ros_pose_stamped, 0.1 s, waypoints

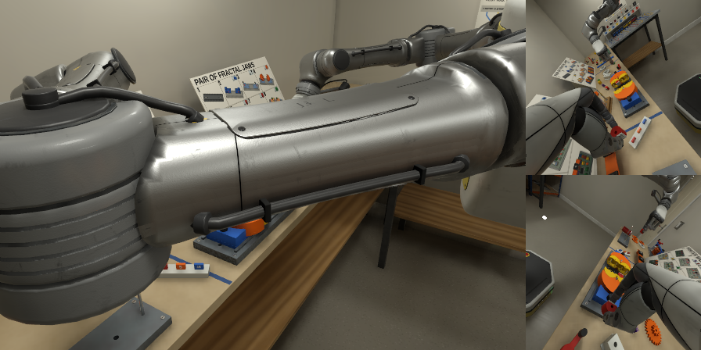R 533 -206 117, 0 0 -100, 8 100 0, 8, tips 16 32 134, 17 65 136, 7 48 69, -11 46 61. L 589 272 184, 0 0 -100, -9 100 0, 8, tips 16 -33 134, 17 -65 136, 7 -48 68, -11 -46 61. Base. Camera 115 663 533, 46 -76 -45, -86 -52 0
right_pose: {position: {x: 0.5332, y: -0.2055, z: 0.1167}, orientation: {x: -0.041, y: -0.999, z: 0.000, w: 0.001}}
right_gripper: {position: 0.0082}
right_thumb: {thumb_x: 0.0155, thumb_y: 0.0322, thumb_z: 0.1345}
right_index: {index_x: 0.0167, index_y: 0.0649, index_z: 0.1362}
right_middle: {middle_x: 0.0072, middle_y: 0.0482, middle_z: 0.0691}
right_ring: {ring_x: -0.0109, ring_y: 0.0455, ring_z: 0.0609}
left_pose: {position: {x: 0.5895, y: 0.2725, z: 0.1838}, orientation: {x: 0.046, y: -0.999, z: 0.002, w: 0.000}}
left_gripper: {position: 0.0082}
left_thumb: {thumb_x: 0.0156, thumb_y: -0.0325, thumb_z: 0.1342}
left_index: {index_x: 0.0167, index_y: -0.0655, index_z: 0.1357}
left_middle: {middle_x: 0.0073, middle_y: -0.0485, middle_z: 0.0685}
left_ring: {ring_x: -0.0107, ring_y: -0.0457, ring_z: 0.0615}
base: {forward: 0.0000, left: 0.0000, turn_left: 0.000}

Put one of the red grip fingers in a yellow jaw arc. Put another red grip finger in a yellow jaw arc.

right_pose: {position: {x: 0.5379, y: -0.0974, z: 0.1167}, orientation: {x: -0.048, y: -0.999, z: -0.004, w: 0.000}}
right_gripper: {position: 0.0000}
right_thumb: {thumb_x: 0.0164, thumb_y: 0.0406, thumb_z: 0.1317}
right_index: {index_x: 0.0178, index_y: 0.0558, index_z: 0.1337}
right_middle: {middle_x: 0.0072, middle_y: 0.0482, middle_z: 0.0689}
right_ring: {ring_x: -0.0108, ring_y: 0.0448, ring_z: 0.0617}
left_pose: {position: {x: 0.5894, y: 0.2725, z: 0.1837}, orientation: {x: 0.042, y: -0.999, z: 0.001, w: 0.001}}
left_gripper: {position: 0.0000}
left_thumb: {thumb_x: 0.0141, thumb_y: -0.0406, thumb_z: 0.1322}
left_index: {index_x: 0.0177, index_y: -0.0576, index_z: 0.1336}
left_middle: {middle_x: 0.0072, middle_y: -0.0484, middle_z: 0.0692}
left_ring: {ring_x: -0.0107, ring_y: -0.0450, ring_z: 0.0613}
base: {forward: -0.0001, left: 0.0005, turn_left: 0.000}
